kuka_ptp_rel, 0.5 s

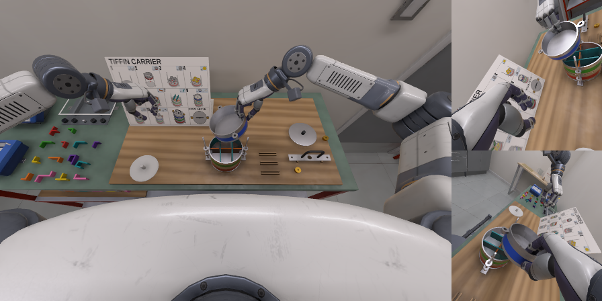R joints 73 45 -77 106 103 -63 -32, 465 -75 216, -9 3 -100, 3 100 3, 0, tips 14 43 123, 24 53 125, 7 55 125, -10 43 56, -22 42 51. L joints 67 79 -70 122 87 -53 -3, 466 272 234, 0 0 -100, -71 70 0, 21, tips 15 -29 124, 23 -64 125, 6 -65 125, -10 -40 66, -21 -39 59. Torso joints 807. Base. Head 0 63. Camera 113 0 648, 45 0 -89, 0 -100 0

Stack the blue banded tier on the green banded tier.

R: PTP_REL {A1 -0.73, A2 -8.93, A3 2.83, A4 -12.61, A5 11.67, A6 -14.00, A7 -21.16}
